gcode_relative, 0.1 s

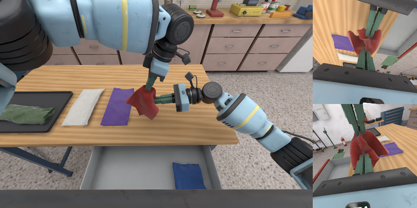R 508 -3 995, 1 98 -19, 100 -1 0, 3. L 513 28 1067, -1 36 -93, -100 1 1, 3. Base. Head 0 49. Camera 170 0 1356, 66 0 -75, 0 -100 0

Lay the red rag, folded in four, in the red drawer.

T1 G91 G1 X0.0 Y0.0 Z0.0 A0.0 B0.0 C0.0 S11.9
T2 G91 G1 X0.0 Y0.0 Z0.0 A0.0 B0.0 C0.0 S5.7
